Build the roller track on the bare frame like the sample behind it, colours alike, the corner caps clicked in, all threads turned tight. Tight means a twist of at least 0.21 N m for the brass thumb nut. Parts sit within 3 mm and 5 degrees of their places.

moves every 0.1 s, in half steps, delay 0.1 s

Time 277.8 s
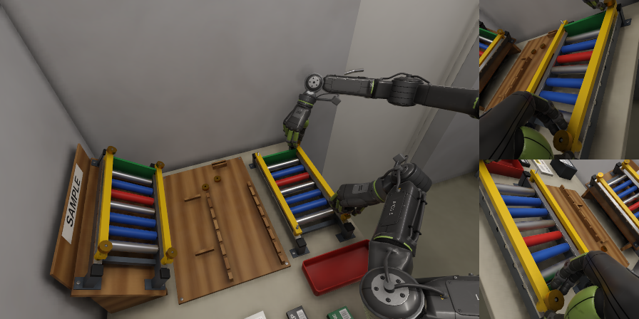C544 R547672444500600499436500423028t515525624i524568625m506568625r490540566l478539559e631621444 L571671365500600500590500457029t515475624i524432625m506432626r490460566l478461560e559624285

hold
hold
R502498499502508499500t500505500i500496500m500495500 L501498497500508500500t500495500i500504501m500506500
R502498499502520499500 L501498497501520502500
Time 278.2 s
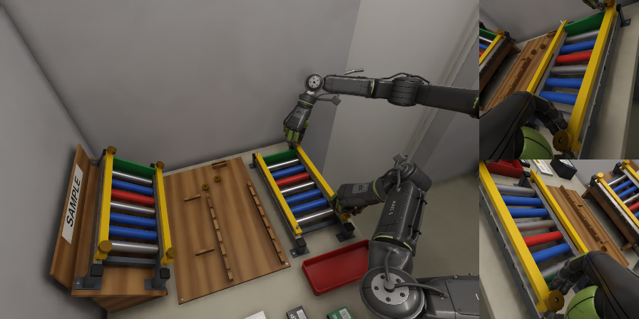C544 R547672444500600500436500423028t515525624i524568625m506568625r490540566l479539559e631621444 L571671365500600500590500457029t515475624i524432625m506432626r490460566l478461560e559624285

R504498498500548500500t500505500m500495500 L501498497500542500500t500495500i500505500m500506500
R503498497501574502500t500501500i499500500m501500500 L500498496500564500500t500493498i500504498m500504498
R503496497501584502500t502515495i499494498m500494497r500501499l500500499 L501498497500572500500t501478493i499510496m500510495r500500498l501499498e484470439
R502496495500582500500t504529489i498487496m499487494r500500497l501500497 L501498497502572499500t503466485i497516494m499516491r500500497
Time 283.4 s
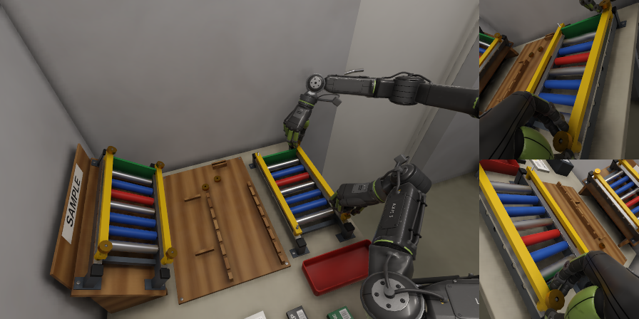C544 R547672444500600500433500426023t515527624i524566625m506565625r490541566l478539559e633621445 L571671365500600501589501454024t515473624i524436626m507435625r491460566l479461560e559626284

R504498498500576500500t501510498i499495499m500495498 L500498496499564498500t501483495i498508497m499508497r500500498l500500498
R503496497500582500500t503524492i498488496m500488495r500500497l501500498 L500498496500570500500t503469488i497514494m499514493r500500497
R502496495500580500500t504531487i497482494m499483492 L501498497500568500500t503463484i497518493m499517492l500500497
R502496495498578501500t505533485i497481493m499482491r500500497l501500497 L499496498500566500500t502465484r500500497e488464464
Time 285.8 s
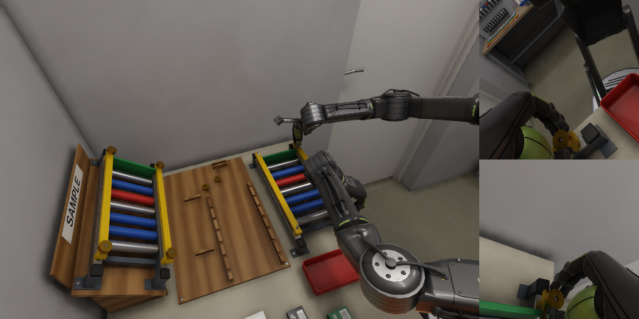C544 R547672444500600500501500600019t514529624i523564625m505562625r490543555l478542550e622629435 L571671365500600500401500484019t516470624i524437625m507436625r490457556l478458550e558617293

R500496500499418498500t500497500i500504500m499504500e562484547 L501496502499428503500t500504500i500496500m500496500e485498437
R504498498499394498500 L502498499499406503500
R507498497499386498500t500499499i500501500 L503498497500402500500m500498500
R505498496500392500500 L504498494502408499500i500499500e492482432
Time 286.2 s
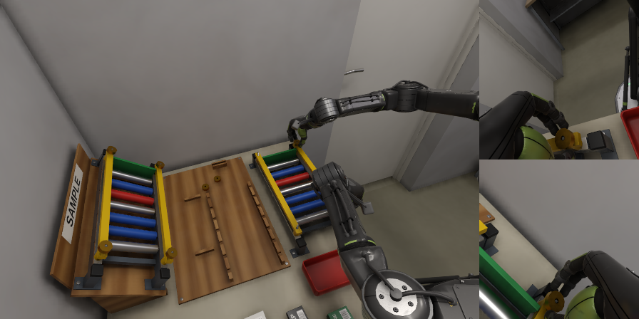C544 R547672444501600500442500582027t514525624i523568625m504566625r490543555l478542550e634627443 L571671366499600499424499435027t516474624i525433625m506432625r490457556l478458550e556616281

R503496497500402500500e552466530 L502496495502416499500r500501502l500501501
R504498498500410500500t500500501m501501500r500499504l501498504 L503498497502422499500t499500500i499499500r500500503l500501503e498488466
R501496502498418501500l500499503 L504498498502428499500r500501504l501503504
R500498500498422501500m501501500r500499503l500499502 L503498497500432500500r500503504l501502505
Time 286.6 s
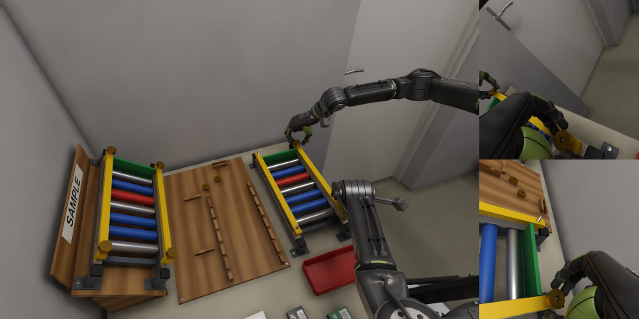C544 R547672444501600501403501523027t514525624i523568625m505567625r490542557l478541552e646620450 L571671365500600500476500403028t516475624i524432626m506432625r490457558l478459552e554612269

R500496500498422501500r500500502l500500502 L501498497500434500500r500502505l500501503
R502496499500422500500m501501500r500500502 L502500499500432500500r500501504l500500502
R501496497500422500500 L500498500500432500500t500500501r500500504l500500502
R501496497500422500500r500500502l500500502 L499496498501430502500r500500502l501501502
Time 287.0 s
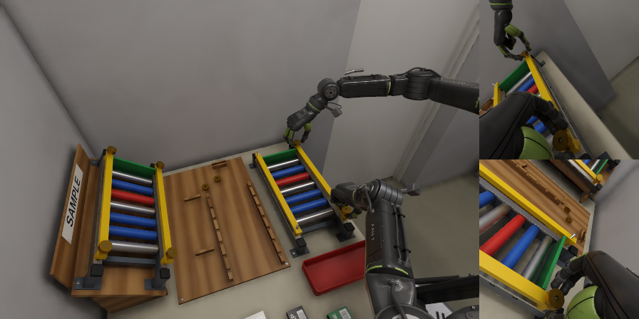C544 R547672445501600500406501465028t514525624i523568625m506568625r490542560l478540555e645619450 L571671365500600500527499404028t515475624i524432625m506432625r490459563l478461556e555616268

R501498497500428500500r500500502 L501498497501418502500r500500502l501500502
R501496497501438502500r500500502 L502498499500410500500l501500502
R503496497501464502500r500500502l501500502 L504498498500418500500
R503496497t501500500r500500502 L504498498501434502500l500500501e516520561
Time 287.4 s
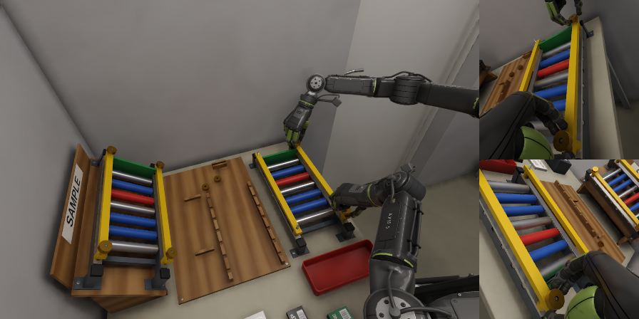C544 R547672445500600500434500425028t514525624i523568625m506568625r490542563l478540557e633621445 L571671365500600500577500437029t515475625i524432625m506432625r490459566l479461559e558625277

L504498498499464503500
Ri501500500r500499501l500499501 L501498497498490501500
Rr500499501
hold
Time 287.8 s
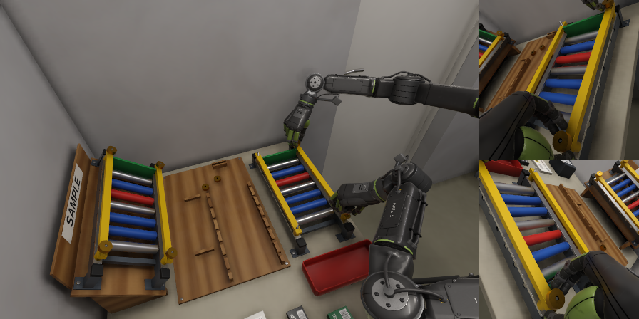C544 R547672445500600500435500424028t515525624i524568625m506568625r490541565l478540559e632620445 L571671365500600500590501456029t515475625i524432625m506432625r490459566l479461560e560628285

Rr500499501l501500501 L502498499500500500500
Rt500501500i500499500m500499500l501500501 Lt500498500i500502500m500501500
R501498497500504500500t500505500i500495500m500496500 L504498498500504500500t500494500i500505500m500505500
R501498497500512500500 L502500495500512500500t500494500i500505500m500505500
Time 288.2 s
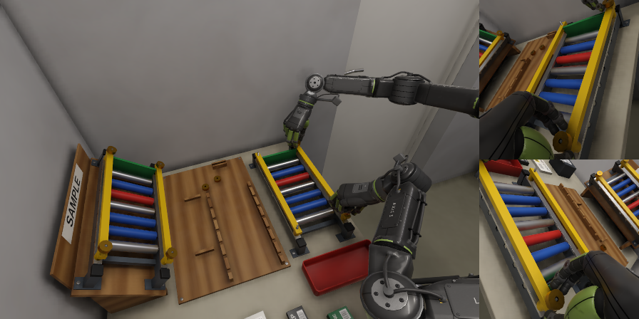C544 R547672445500600500435500424027t515526624i524567625m506568625r490540566l479539560e632620445 L571671366500600500590501456027t515474625i524433626m506432625r490459566l479461560e560628285

R503496497500534500500t500505500i500495500m500495500 L500500496500532500500t500497500i500506500m500505500
R503496497500562500500t500499500i499500500m500495500e554494524 L500500496500556500500t500490497i500504499m500504498
R503498497500578500500t502509498i499495499m500497499l500500499 L500498496500568500500t501476491i499510496m500510495r500500497l500500498
R503498497500580500500t503524492i498488496m500490495r500501498l500500498 L498498496500570500500t502465484i497515493m499515492l501500497
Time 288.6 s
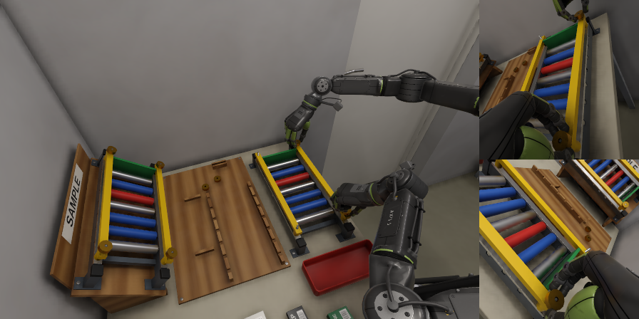C544 R547672444501600500413501450022t514527625i524565626m506564626r490540566l479539560e639620448 L571671365500600500572500431020t517471625i524437626m506436625r490459566l479461560e558625279

R501498497500578500500t505537484i497481493m499484492r500500497l501500497 L499498498502568499500m499516493r500500497
R501498497500578500500t506538482i497480492m499482491r500500497 L497496499502566499500t502465483i497516493m499517492r500500497l501499497
R501496497500580500500i496480492m499481491r500500497l501501497e504510498 L497496497500568500500t501465483r500500497e488454477
R499496498500580500500r500500497 L497496499500570500500i498517493r500500497l500500498e486442489
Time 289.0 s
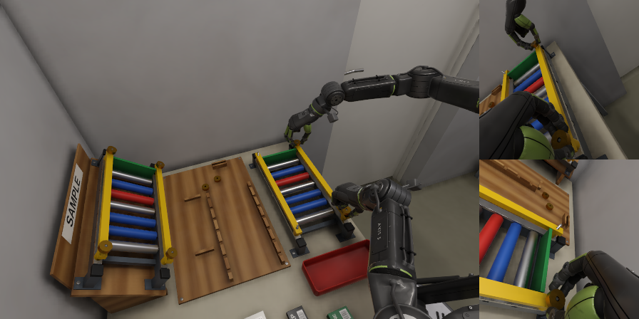C544 R547672444501600500400501507018t514531624i525563625m505564625r490540563l479539557e647618451 L572671365500600499529499404017t518468624i523437625m505436625r490460562l479461556e556620269

R500496500500582500500t505535484r500500497l500500498 L497496499502570499500r500500497l500500498
R500496500500584500500t504534484i498481493m500482491r500500497l500500498 L496496500502570499500
R503496501500582500500t504533485i498482493m500483492l500500498 L496496502502570499500t499467484i498517494r500499497l500499498
R502496499502584499500t502525490i498486495m500487494r500501497l500501498 L496496502502572499500
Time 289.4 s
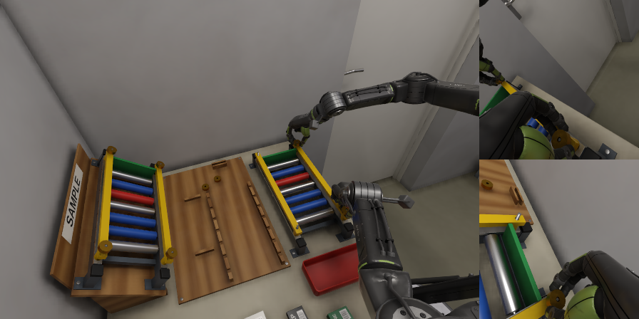C544 R547672444501600499423501564017t515531624i524563625m505564625r490540559l479540554e642622448 L571671365500600499476499403017t519468624i523437625m505436624r490460559l479460553e554610268

R500496500502592499500t501520493i497489496m500489495l500501498 L498494501502578499500t498468485i498516494m500515493l500499498e506536534
R502496499500594500500i498489497l500501498 L499496503502586499500
R502496499500584500500i498490497m500490496r500501499 L499496503502592499500t497469486r499499499l500499499
R504496498502568499500i498489497m500489496l500501499e441500460 L499494503502594499500
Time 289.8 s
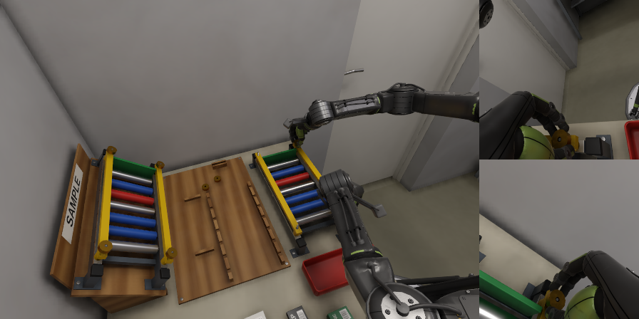C544 R547672444500600499480501598018t515530624i524563625m506564625r490541557l478541551e629627440 L571671365500600499425500434017t518468624i524437625m505436624r490459557l478459551e555615276

R504496498502538499500t502522492m500488495r500502499 L502494504500586500500
Rt503525491i498487495m500487494 L502494504500568500500t496470486i497515494r500499499
R506496498500502500500t503523492i498488496 L503494503502538499500
Rt503525491i498487495m500486494 L503494503503514501500t496470487
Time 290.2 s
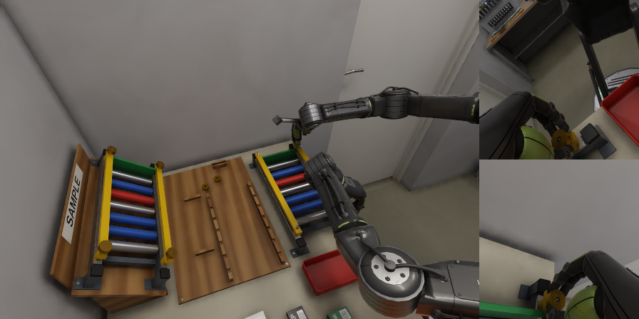C544 R547672444500600500504500600018t515530624i524562625m506564625r490543556l478542551e621627435 L571671365501600499401500484017t518468624i524437625m505436624r490458556l478458551e557616291

R504496498t503529489i497485495m499485494 Lt496469486i498516494
Rt503532486i497484494m499483492
R504496498499498498500t502526490i498487495m499486494 Lt497475490i498512496m501512495
R504496498499490498500t501509498i500495499m501495499 L504494505500492500500t499491498i499504499m500505499
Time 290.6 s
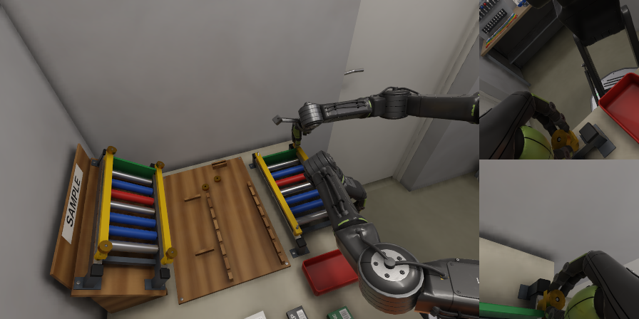C544 R547672444500600500504500600018t515530624i524563625m505564625r490543556l478542551e621627435 L571671365500600500401500487017t516468624i524438625m505435625r490457556l478458551e558616292

R504496498500478500500t500499500i500501500m501501500 L504494505500480500500t501501500i499499500m499500500
R504498498500442500500t500497500i500503500m501503500 L503496503500448500500t501503500i499497500m499498500e490500456
R502498499498406501500t499496500i499504500m500504500 L501496502500418500500t500503500i499496500m499496500
R504498498498388501500i500503500m500503500 L502498499501404502500m500497500e486492419
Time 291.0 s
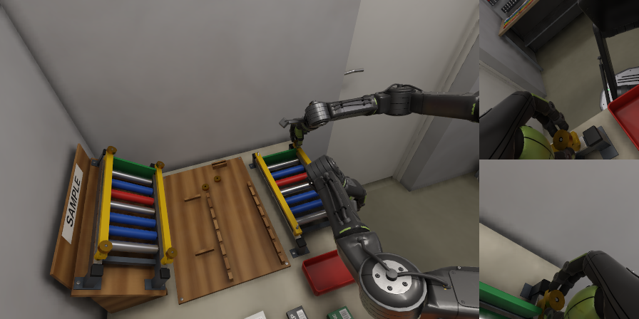C544 R547672444501600500483500598022t516528624i525565626m506566625r490543556l478542551e626627439 L571671365500600499405500468022t517472624i524435625m505435625r490457556l478458551e557616288

R504498498500386500500m500501500 L503498497503404501500m500500499
R503498497501398502500i500501500r500499504l500498503 L503498497502414499500t500499499i500501500m500502500
R501496497499410503500l500499503e544468525 L501498497502424499500t501498499
R501496497498418501500r500497504l501498506 L501498497502430499500t501499499
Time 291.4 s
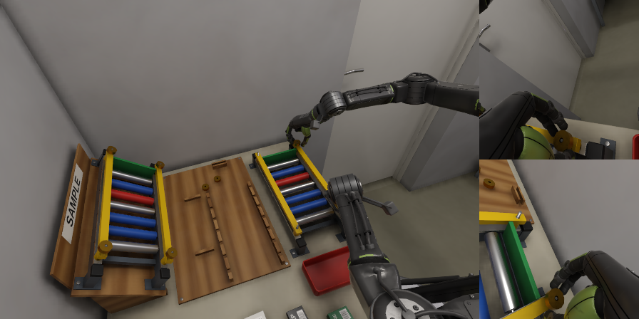C544 R547672444501600500413501549028t515525624i524568626m506568625r490542558l478541552e643623448 L571671366500600500454499411026t516474624i523433625m504433625r490457556l478458551e554613272

R500496500499422503500r500499505l501499504 L503498497500432500500e500498480
R501496497499422503500r500499505l500500503 L503498497499432498500
R502494499501424502500l500500502 L502498499500434500500
R500496500500424500500l500499502 L502498499500434500500
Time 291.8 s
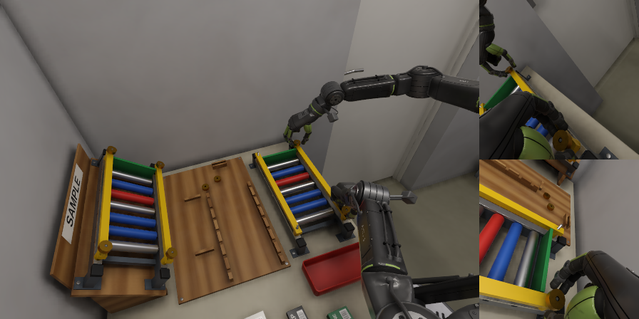C544 R547672444501600500400501491028t515525624i524568626m507568625r490540564l478540557e647618451 L571671365500600500503500400025t517474624i523434625m504434625r490457556l478458551e554612267

R501498497500424500500r500500502l501499502 L502498499500432500500
R500496496501424502500 L499498498501428502500t499501501i500499500m501499500r500501502l500501501
R501496497501428502500 L499498498501418502500r500503503e511534550
R501498497500442500500 L502498499500412500500l500501501
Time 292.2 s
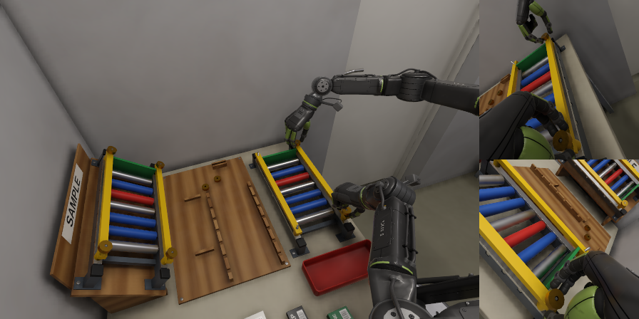C544 R547672445501600500421500439028t515525624i524568626m507568625r490540566l479539559e639620448 L571671365500600500554500416026t517474624i523434625m505433625r490458557l478459551e556620271

R501498497500468500500 L502496499500420500500r500500502l500500501
R503496497 L504498498499438503500r500500501l501500502
L504498498499466503500t499500500i500499500r500500502l501502503e506508534
Lm501499500l501501505
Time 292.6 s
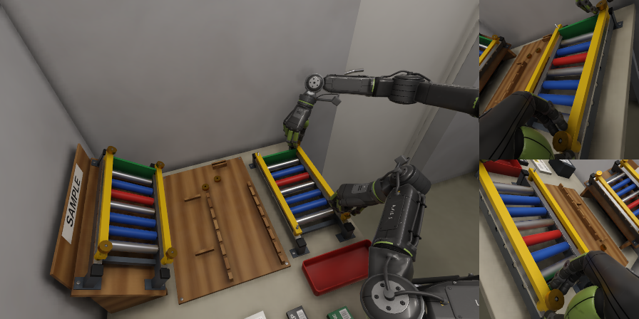C544 R547672445500600500435500424028t515525624i524568626m507568625r490540566l479539559e632620445 L571671366500600501589501454027t516475624i523433625m505433625r490460559l478460553e559627283

L500498496r500499504l500500503
Lr500499504l500500503
Lr500500504
R501498497t500503500i500496500m500497500 Lt499497500i500501500m500502500r500501503l501501502
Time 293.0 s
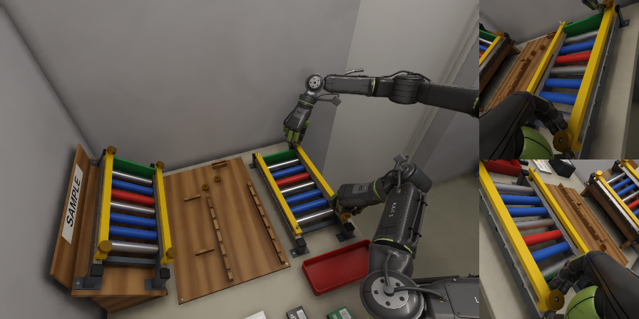C544 R547672444501600500435500424028t515525624i524568626m507568625r490540566l479539559e632620445 L571671365499600501590501456028t516475624i523432625m506432625r490459564l478461558e559626285

R501498497500504500500t500505500i500494500m500495500 L502498499499506498500t499495500i500503500m500505500
R501498497500512500500t500505500i500494500m500495500 L501498497499514498500t500495500r500500501
R501496497500538500500t500502499i499497499 L500498496500534500500t500499500i500504500m500505500
R504498498502566499500t501517495i498491497m499492497r500500498l500500499e557492525 L500500496500558500500i500504501m500499500
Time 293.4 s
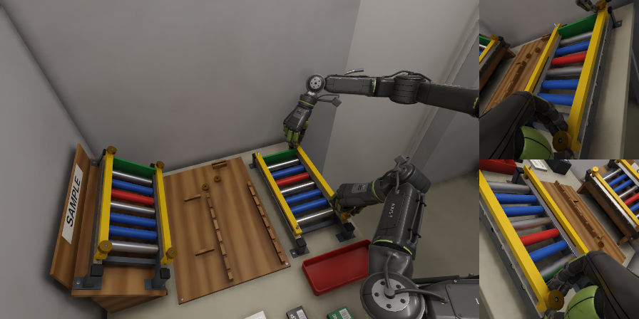C544 R547672444501600500432500427022t515527625i524564626m507565626r490540566l479539559e633620445 L571671366500600500587500451023t515472625i523435625m506435625r490460566l479461559e559626284

R504498498503580501500t503531488i497485494m499486493r500500497l500500497 L500500496500570500500t499500500
R504496498501580502500t505537483i497481492m499482490 L500498496502568499500t500491498i500502499m500504498
R501496497498578501500r500500497l501500497 L499498498502566499500t501476492i499509496m499512495r500500498l500499498e490468456
R501496497498576501500t505536484i497480493m499481491r500500497l501501498e514502503 L499498498502566499500t503464485i497517493m499518493r500500497
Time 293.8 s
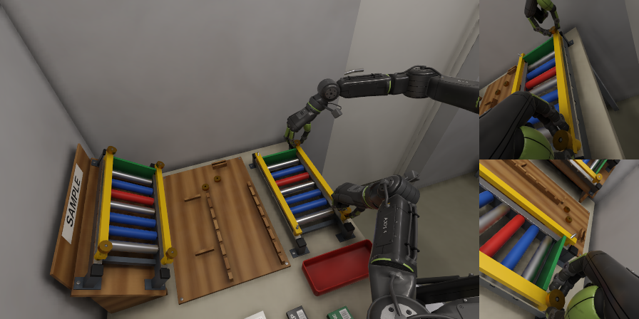C544 R547672444501600500402501480018t515531624i524563625m506564625r491540563l479539557e645618450 L571671365500600500551500414022t516472625i524436626m506436625r490460566l479461559e556621273

R501496497500578500500l501501498 L501498497502568499500t503464484i497518493m499516493r500500497l501500497
R501496497500582500500i496481493r499500497l500500498 L501498497500570500500t503464483r500500497l501499497e489448490
R501496497500582500500t506532486i495484494m499483492l500500498 L501496497500570500500t503466485r500500497
R501496497500580500500t507528488i495485494m500485493r500500497l500500498 L500496500502568499500t502470488i498516494m500513495r500500497l500500498
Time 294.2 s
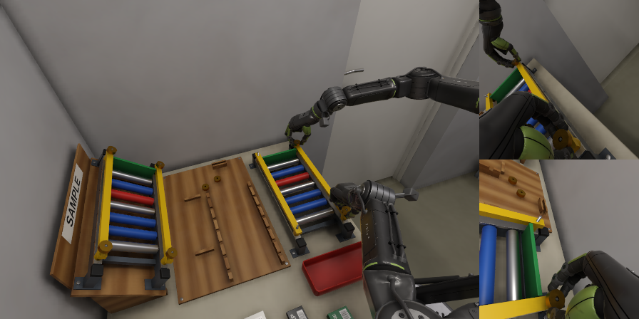C544 R547672444501600500405501532016t513531624i526561625m506564625r490540560l479540554e646619450 L571671365500600499507499400018t516470624i523436625m505438624r490460563l479461556e554611268

R499496498502580499500t507525490i496486495m500487494l500501498 L500496500502568499500t502468486i498518493m500514494r500500497l500500498
R499496498502584499500t505517494i498489496m501491496r500501498 L502496499500572500500t501466485l500500498e504530524
R499496498500592500500t504519494m501490496l500501499 L502496499500580500500t500468486r500499497l500499498e512562536
R499496498500596500500t504521493i497487496m501489496l500501499 L502496499501588497500t500469487i498517494m500512495l500499498
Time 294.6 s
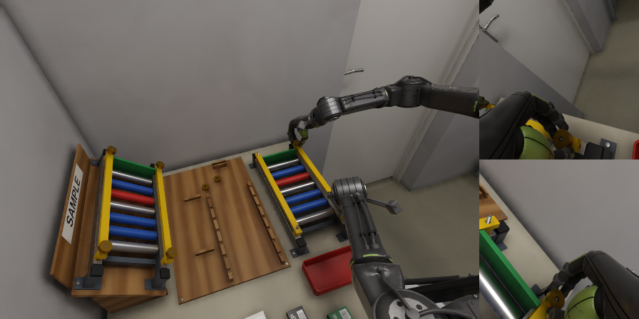C544 R547672444501600500441500581018t514530624i524563626m505563625r490540558l479541552e636623445 L571671365500600499457499410018t517470624i523436625m505439625r490460559l479460553e554610271

R501496497500586500500t505526490i497486495m500487495r500501499 L502496499501594497500t500470488i498516494
R501496497502566499500t505528489i497486495m500487494 L502496499500596500500t500471488m501511495r499499499l500499499
R501496497502536499500t506529488i497485494m500486493r500502499 L504496498500584500500t499472489
Rt505527490i496486495m500487494 L504494498500566500500t499473489r500499499
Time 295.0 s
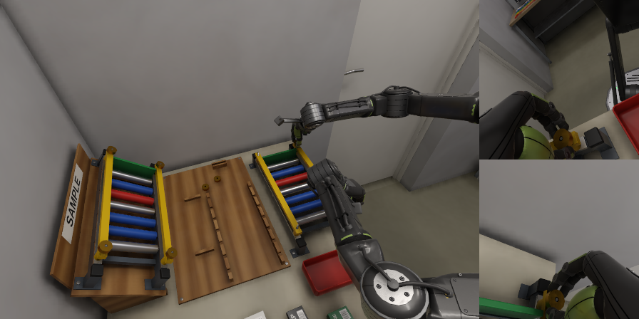C544 R547672444500600500502500600018t514530624i525562625m506563625r490541556l478542551e623627436 L571671366500600500406500465018t517470624i524436625m506438625r490459557l478459551e556617285

Rt506530488i496484494m499485494 L504494498500538500500i497515494r500498499
Rt506527490i496486495m499487495 Li497515495
Rt505522493i497489496m500490496
Rt505521493 Lt500472489i498516495
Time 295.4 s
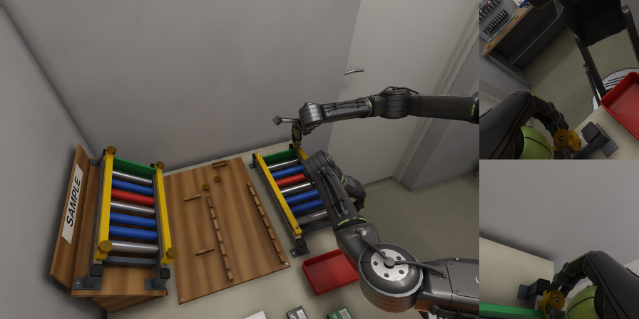C544 R547672444500600500504499600018t514530624i524562625m505563625r490543556l478542551e621627435 L571671366501600500401501487018t517470624i524435625m507438625r490457556l478458551e558617293

Rt505520493i498489496m500491496 Lt498480493i498513496m499508497
Rt505520494 Li498512496
Lt498481494
R501494497t504522493i497488496m500490496 Lt499478492i498513495m500509496
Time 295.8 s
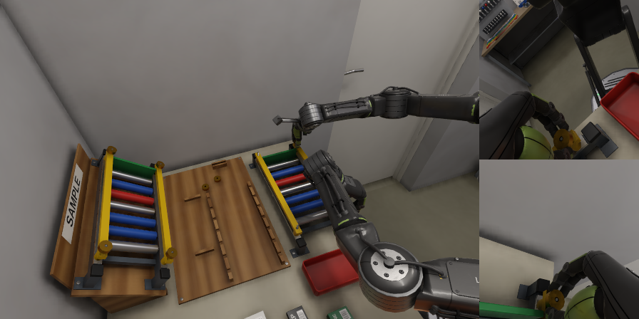C544 R547672444501600500504500600018t515529624i524562625m505563625r490543556l478542551e621627435 L571671365501600500401501487019t516470624i524436625m506438625r490457556l478458551e558617293

Re494492501 Lt500474490i498515495m500511495
Lt501470488i497517494m499513494e499492507
Lt502468486i497518493m499514493
Rt504521493i498488496 Lt502469487i497517494m499513494
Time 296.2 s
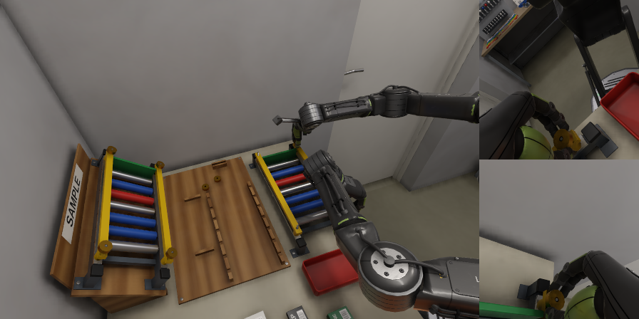C544 R547672444501600500504500600018t515530624i523563626m505563625r490543556l478542551e621626436 L571671366501600500401501487018t516470624i524436625m506438625r490457556l478458551e558617293

R501496497500496500500t502510497i499494498m501495498 L503496497500496500500t500485495i499508497m500506497
R501496497500488500500t500499500i500501500m500501500 L503496497500488500500t500501500i500499500m501500500
R501496497500458500500t500498500i500502500m500502500 L501496497500462500500t500503500i500498500m501498500
R501496497500418500500t500496500i500504500m499504500 L501496497500428500500t500504500i500496500m500496500
